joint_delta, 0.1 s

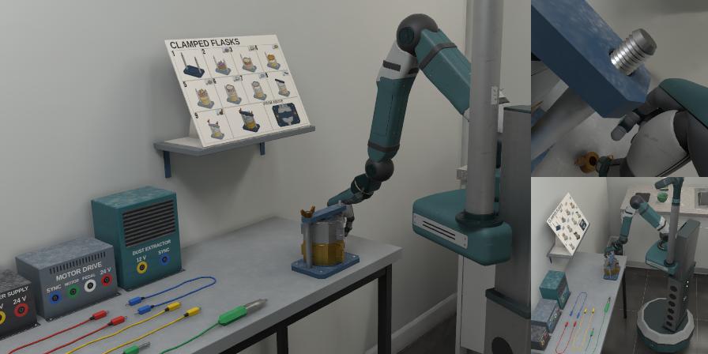R joints -22 37 131 -30 -3, 493 186 52, 8 0 -100, 91 40 7, 12, tips 16 28 123, 16 66 124, 6 43 73. Torso joints 699. Base. Camera -972 971 615, 91 -35 -23, -37 -93 -4

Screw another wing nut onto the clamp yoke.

R501503486540492501t500495501i499506501m500500501 B500500500
